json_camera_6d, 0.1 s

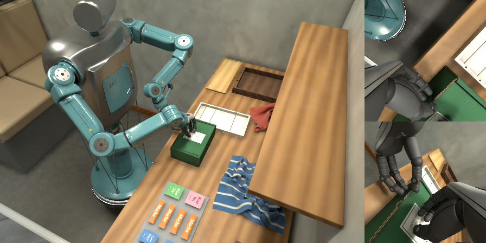R 38 51 1190, 25 73 63, 40 -67 62, 17, tips 15 31 124, 22 63 126, 4 62 125. L -1 16 1244, 83 56 -7, 31 -55 -78, 16, tips 15 -31 125, 21 -62 125, 4 -62 125. Base. Camera 965, 0 -70 -71
{"right": {"position": [0.038, 0.051, 1.190], "rotation": [-0.879, -0.098, 0.466, 0.404, -0.672, 0.621], "gripper": 0.017, "thumb": [0.015, 0.031, 0.124], "index": [0.022, 0.063, 0.126], "middle": [0.004, 0.062, 0.125]}, "left": {"position": [-0.001, 0.016, 1.244], "rotation": [0.471, -0.621, 0.627, 0.307, -0.551, -0.776], "gripper": 0.016, "thumb": [0.015, -0.031, 0.125], "index": [0.021, -0.062, 0.125], "middle": [0.004, -0.062, 0.125]}, "base": [0.000, 0.000, 0.000]}

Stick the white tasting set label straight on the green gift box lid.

{"right": {"position": [0.025, 0.049, 1.195], "rotation": [-0.882, -0.100, 0.461, 0.402, -0.670, 0.624], "gripper": 0.018, "thumb": [0.015, 0.031, 0.124], "index": [0.022, 0.063, 0.126], "middle": [0.004, 0.062, 0.125]}, "left": {"position": [-0.001, 0.017, 1.244], "rotation": [0.470, -0.621, 0.627, 0.307, -0.551, -0.776], "gripper": 0.016, "thumb": [0.015, -0.031, 0.125], "index": [0.021, -0.062, 0.125], "middle": [0.004, -0.062, 0.125]}, "base": [0.000, 0.000, 0.000]}
